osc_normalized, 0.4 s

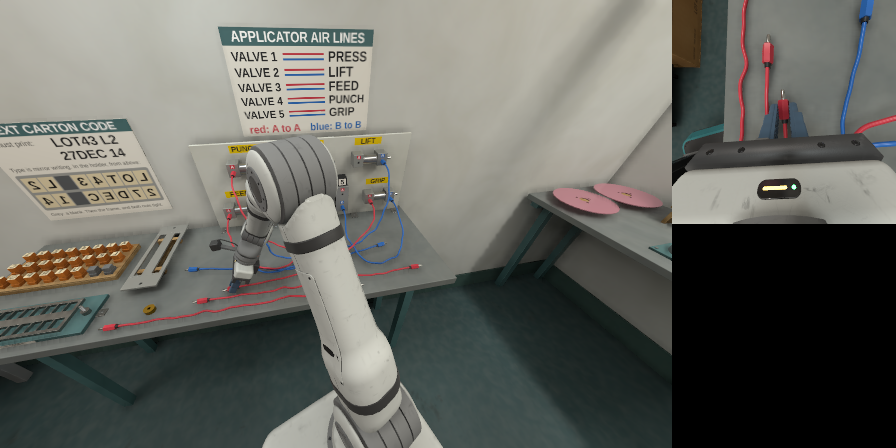R 546 173 20, 9 49 -87, 98 -20 -1, 15. Base. Head -29 37. Camera 0 108 601, 70 -39 -60, -49 -87 0

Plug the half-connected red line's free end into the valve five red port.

[-0.001, -0.156, 0.433, -0.002, -0.003, -0.231, 0.99, 0.000, 0.000, 0.000, 0.000, 0.000]
